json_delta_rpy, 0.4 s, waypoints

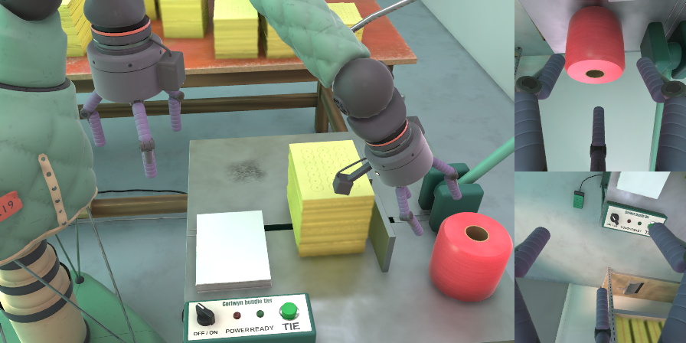R 492 51 317, 0 0 -100, 0 100 0, 102. L 767 357 164, 38 34 -86, -89 39 -23, 80. Camera 954 -261 705, -51 59 -62, 76 65 -1

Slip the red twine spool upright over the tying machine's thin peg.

{"right": {"position": {"x": 0.2, "y": 0.0, "z": -0.1}, "rotation": {"roll": 0.1, "pitch": 0.0, "yaw": 0.0}}, "left": {"position": {"x": 40.7, "y": 22.9, "z": -19.1}, "rotation": {"roll": 0.6, "pitch": -3.0, "yaw": 4.8}}}
